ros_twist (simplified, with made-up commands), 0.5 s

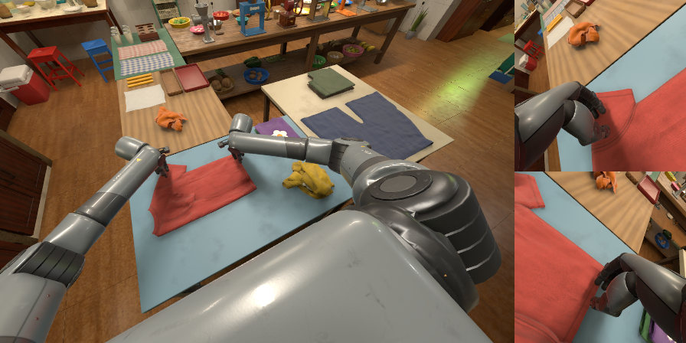R 590 -180 56, -31 0 -95, 95 0 -31, 23, tips 17 28 123, 25 67 124, 6 67 124, -14 68 121. L 669 139 54, -26 0 -97, -97 1 26, 23, tips 17 -28 123, 25 -67 125, 6 -68 124, -14 -67 121. Base. Camera 113 -33 688, 49 -25 -83, -46 -89 0

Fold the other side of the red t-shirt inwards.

right_twist: {linear: {x: 0.071, y: -0.001, z: -0.002}, angular: {x: 0.00, y: -0.42, z: 0.00}}
right_gripper: {position: 0.023}
right_thumb: {thumb_x: 0.000, thumb_y: -0.002, thumb_z: 0.001}
right_index: {index_x: 0.000, index_y: -0.003, index_z: 0.000}
right_middle: {middle_x: 0.000, middle_y: -0.002, middle_z: 0.000}
right_ring: {ring_x: 0.000, ring_y: -0.002, ring_z: 0.000}
left_twist: {linear: {x: 0.078, y: -0.002, z: -0.003}, angular: {x: 0.00, y: -0.36, z: 0.00}}
left_gripper: {position: 0.022}
left_thumb: {thumb_x: 0.000, thumb_y: 0.003, thumb_z: 0.000}
left_index: {index_x: 0.000, index_y: 0.002, index_z: 0.000}
left_middle: {middle_x: 0.000, middle_y: 0.000, middle_z: 0.000}
left_ring: {ring_x: 0.000, ring_y: 0.000, ring_z: 0.000}
cmd_vel: {linear: {x: 0.000, y: 0.000}, angular: {z: 0.000}}
